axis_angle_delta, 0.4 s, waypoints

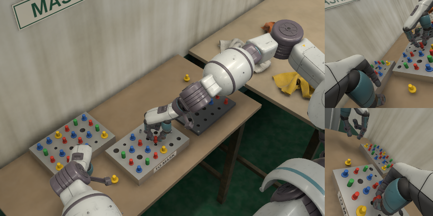R 651 276 905, 4 4 -100, 75 66 6, 0, tips 22 43 153, 24 72 155, 9 54 84. L 649 566 944, 20 -12 -97, -84 49 -23, 11, tips 21 -36 153, 23 -80 155, 9 -54 93. Base. Camera -91 840 2031, 54 -43 -72, -61 -79 1

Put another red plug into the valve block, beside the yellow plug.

right position: -0.1 -0.1 -0.5; thumb: 0.0 0.5 -0.1; index: 0.0 -0.5 -0.1; middle: 0.0 0.0 0.0
left position: 0.0 0.0 0.0; gripper: 1.1; thumb: 0.0 0.0 0.0; index: 0.0 0.0 0.0; middle: 0.0 0.0 0.0
base: 0.0 0.0 0.0
